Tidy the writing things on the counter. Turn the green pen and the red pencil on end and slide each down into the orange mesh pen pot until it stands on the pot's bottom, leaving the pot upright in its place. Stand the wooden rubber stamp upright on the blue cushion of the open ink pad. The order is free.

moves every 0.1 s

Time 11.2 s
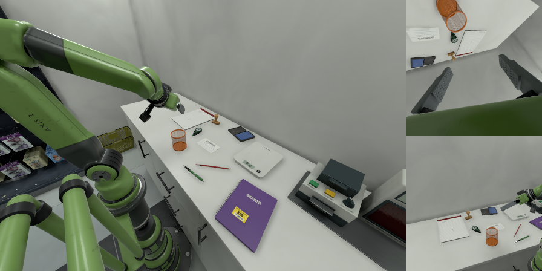C536 R463557381499560580407470521104

R500500500500500500460
R503503505498497497460
R509507513495492491460
R513510520492488487468
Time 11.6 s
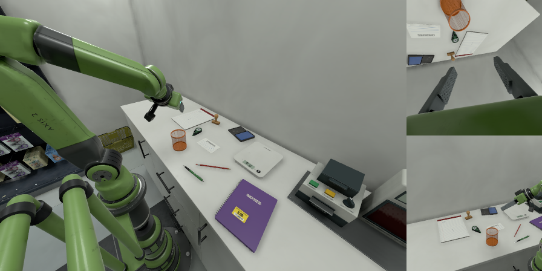C536 R465559384498563577404479516074

R514510522492488486500
R514510522492488486500
R515510522492488485500
R515510523493488485500
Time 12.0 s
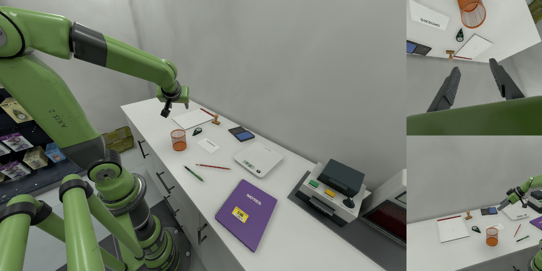C536 R471563393499572569400499500062

R515511524493488485500
R515511524493488485500
R516511525493488484500
R516510524494488485500
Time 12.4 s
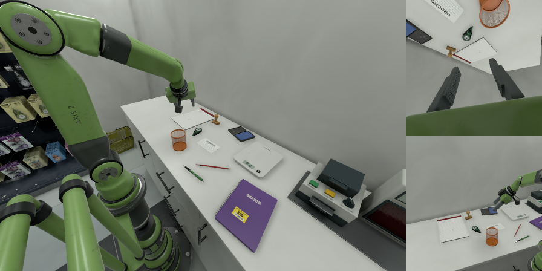C536 R477568403504578562404520482062

R516510525494488485500
R515511524493489485500
R515511524493489484500
R516510525494488485500
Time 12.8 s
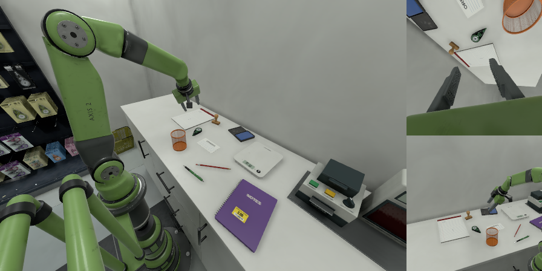C536 R483572413512582555414537464062

R516510525494488485500
R515511525493488485500
R515511525493488485500
R515511525493487486500
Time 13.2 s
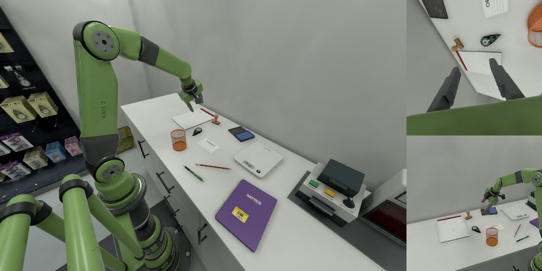C536 R489576424520584550431548446062

R514512524493487486500
R514512524492487486500
R514512524492488486500
R514512524491488486500
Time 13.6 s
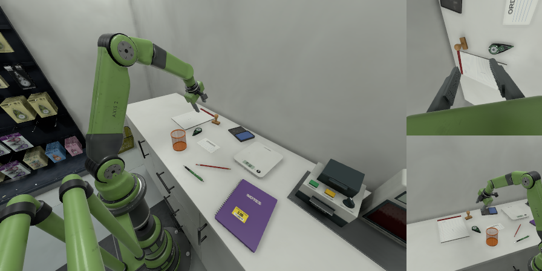C536 R495581434528585544453552429062

R514513523491488487500
R514513523491488487500
R515514523491488487500
R514513523490488486500
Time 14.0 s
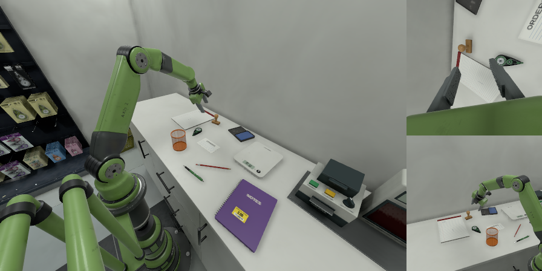C536 R501587443537585538475549416062

R514513522490488486500
R513513522490488487500
R514514522489488487500
R513514521489489487500
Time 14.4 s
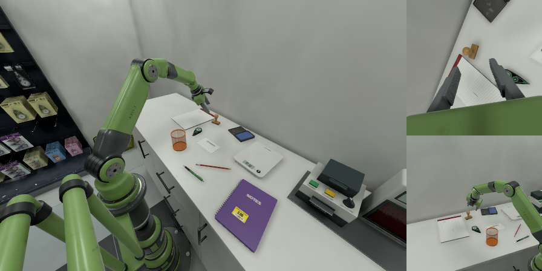C536 R507592452546583532499537407062

R513514520489489487500
R513514520489489488500
R513515520488489487500
R513516519488489487500
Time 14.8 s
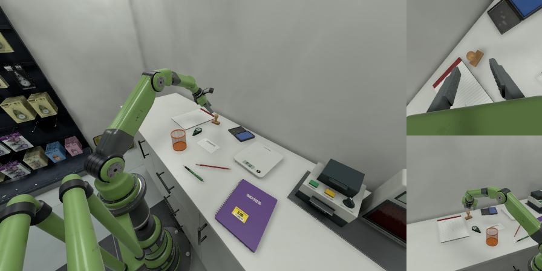C536 R512598460556578527518520404062

R513516518488489487500
R512515515490490489500
R510512512492492491500
R507508508495495494500
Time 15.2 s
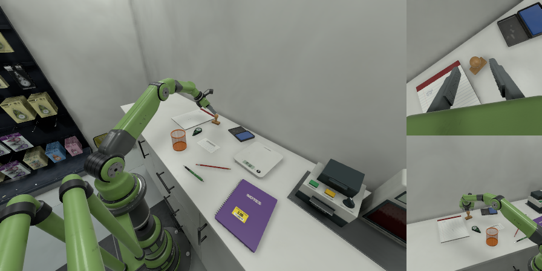C536 R516604466564573524532503405062

R504505505497497496500
R502502502
R501501501499499499500
hold
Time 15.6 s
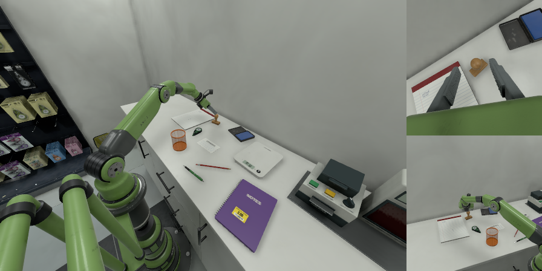C536 R517605467565572524534500406062

hold
R501502500
R508513502
R516525504
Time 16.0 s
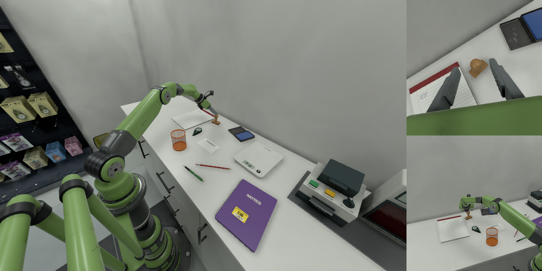C536 R519608467565572524535500406062

R518528504
R515524504
R510518504
R507513502
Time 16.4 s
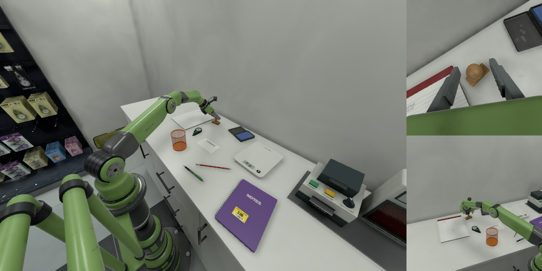C536 R524617469565572524534500406062

R504507501
hold
hold
R500500500500500500460
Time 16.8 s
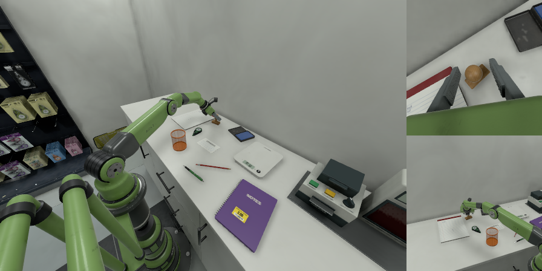C536 R525618469565572524534500406062

R500500500500500500460
R500500500500500500460
R500500500500500500460
R500500500500500500462
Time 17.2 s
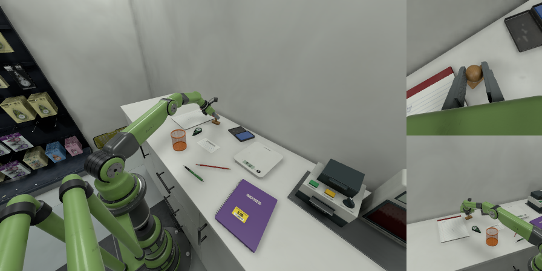C536 R525618469565572524534500406030

hold
hold
hold
R501487501499497501500
R503475500498493502500
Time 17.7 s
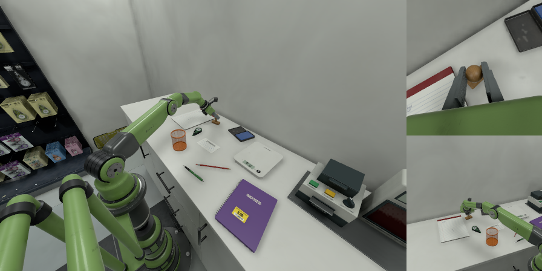C536 R525617469564572524536500407030

R511471496498488503500
R519478490497484504500
R528484484498482504500
R531489481498482503500
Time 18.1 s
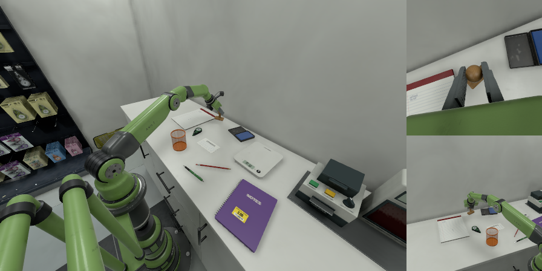C536 R532608466555576534554499416030

R534492477499481502500
R534495474499481502500
R533498471500481502500
R532498469501481501500
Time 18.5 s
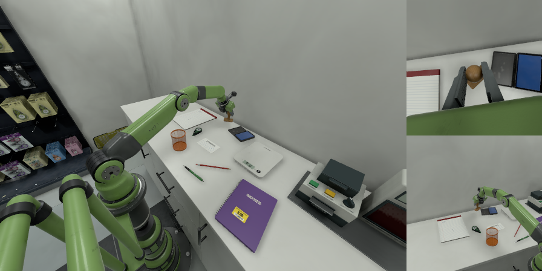C536 R546606455542578546574500432030

R530499467501481500500
R528500465502481500500
R525502464503481499500
R522504464504481498500
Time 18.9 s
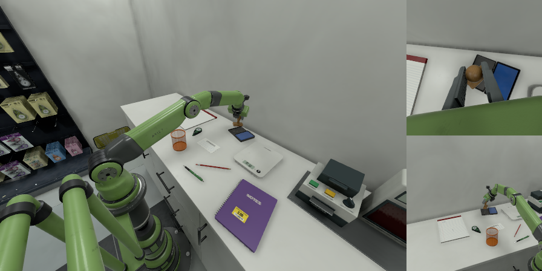C536 R557606441529577557589502454030

R518506468504483498500
R515507474504486498500
R511507481503490497500
R507506488502493498500
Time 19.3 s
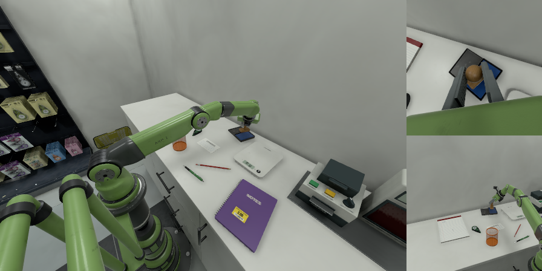C536 R564608430519573566596501472030

R503504494501497499500
hold
hold
hold
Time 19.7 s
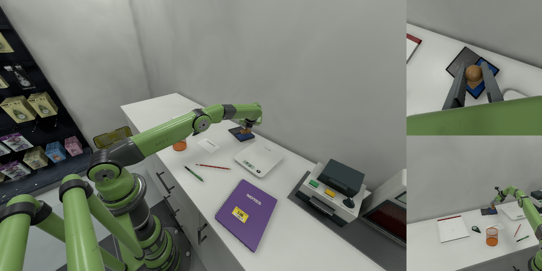C536 R564609429517572567597500475030

hold
R500507501
R500513502
R500515502
R500511501
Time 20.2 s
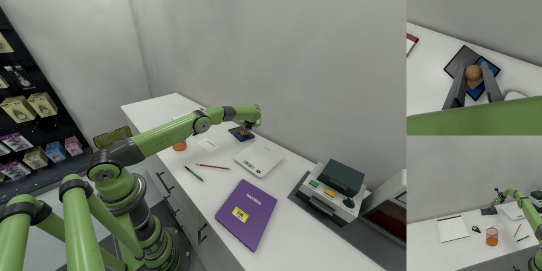C536 R565613429517572567597500475030

R500507500
R500505499500500500522
hold
hold
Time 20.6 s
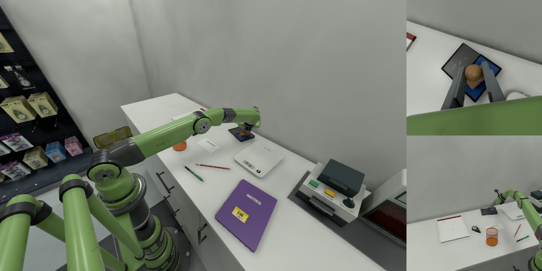C536 R564615429517572567597500475037

hold
hold
hold
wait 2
R497484490
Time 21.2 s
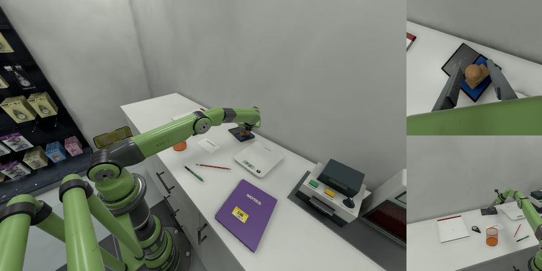C536 R564615429517572567597500475052

R494470480499500499500
R494466475496500496500
R493474478492499493500
R492483482488498490500
